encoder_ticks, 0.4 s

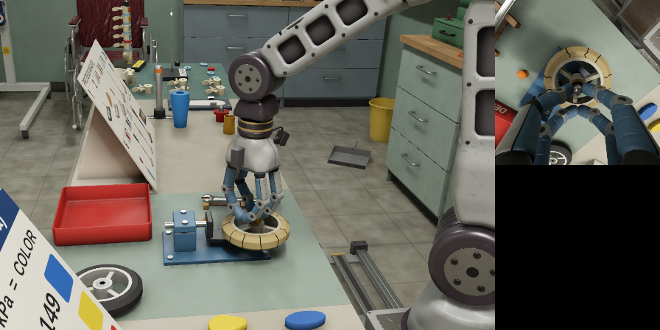R joints 35 2 126 0 51 -166, 627 -216 89, 0 0 -100, -64 76 0, 9, tips 19 -12 146, 18 13 146, -18 7 143, -18 -6 144. Torso joints 219. Camera 805 630 551, -18 -90 -39, -98 18 4
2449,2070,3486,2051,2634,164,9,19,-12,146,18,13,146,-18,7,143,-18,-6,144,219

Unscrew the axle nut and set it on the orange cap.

2452,2076,3479,2050,2635,356,13,19,-15,147,18,16,146,-18,10,143,-18,-9,144,219
